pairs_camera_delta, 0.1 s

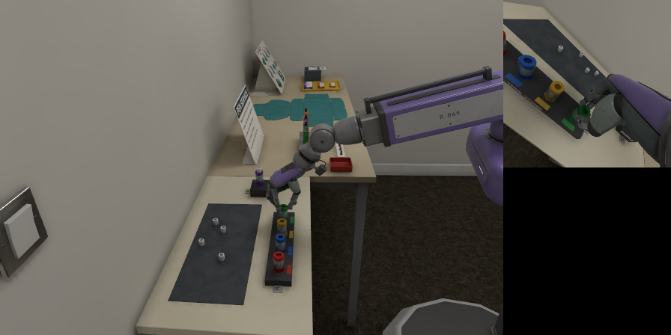R 92 111 1099, 7 89 45, -100 5 4, 19, tips 14 29 122, 24 62 123, 6 64 123, -8 28 65, -17 31 56. Base. Camera 671, -6 -89 -46

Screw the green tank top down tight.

position x=+0 y=+2 z=+0 rotation rx=+2.0 ry=+22.1 rz=+11.4 grip=-15 thumb thumb_x=+2 thumb_y=+16 thumb_z=-5 index index_x=-2 index_y=-8 index_z=-2 middle middle_x=+0 middle_y=-8 middle_z=-3 ring ring_x=+0 ring_y=+0 ring_z=-1 little little_x=+0 little_y=+0 little_z=+0 | base forward=+0 left=+0 turn_left=+0.0
